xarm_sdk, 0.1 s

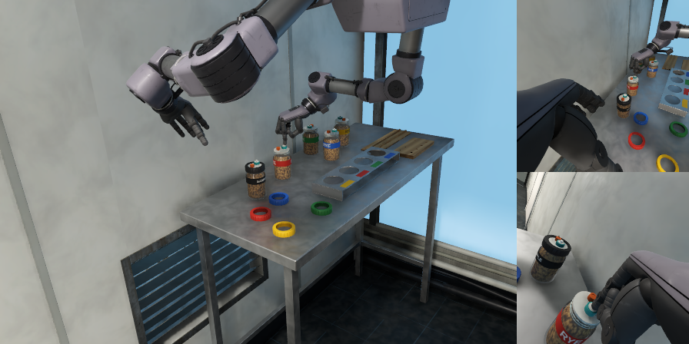R 459 -133 140, 14 25 -96, 63 73 28, 0, tips 21 44 80, 20 47 124, 5 43 74, -11 40 66, -27 37 59. L 352 330 321, -32 -38 -87, -77 64 0, 96, tips 15 12 123, 26 -105 124, 5 -106 125, -16 -106 122, -40 -102 103. Base. Camera -521 1059 687, 63 -67 -39, -75 -66 -7
right.set_servo_cartesian([459.5, -133.3, 139.9, 163.5, -3.2, 140.2])
right.set_gripper_position(0)
right.move_thumb(20.8, 44.0, 80.3)
right.move_index(20.3, 46.5, 124.3)
right.move_middle(5.0, 43.4, 74.3)
right.move_ring(-11.3, 39.6, 66.4)
right.move_little(-27.0, 37.4, 59.2)
left.set_servo_cartesian([352.3, 330.3, 321.1, 179.8, -29.9, -129.9])
left.set_gripper_position(850)
left.move_thumb(15.1, 12.0, 123.1)
left.move_index(25.9, -105.4, 124.4)
left.move_middle(5.0, -106.2, 125.3)
left.move_ring(-16.1, -106.3, 121.7)
left.move_little(-39.7, -102.0, 103.2)
base.move(0.0, 0.0, 0.0)

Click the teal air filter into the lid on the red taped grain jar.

right.set_servo_cartesian([449.8, -133.0, 122.3, 164.4, -3.5, 140.3])
right.move_thumb(21.2, 45.1, 80.5)
right.move_index(20.3, 48.2, 124.9)
right.move_middle(5.0, 43.3, 74.2)
right.move_ring(-11.1, 39.0, 67.0)
right.move_little(-26.9, 37.4, 59.2)
left.set_servo_cartesian([351.0, 330.8, 320.9, 179.8, -29.9, -129.8])
left.move_thumb(15.0, 11.9, 123.1)
base.move(0.0, -0.1, 0.0)
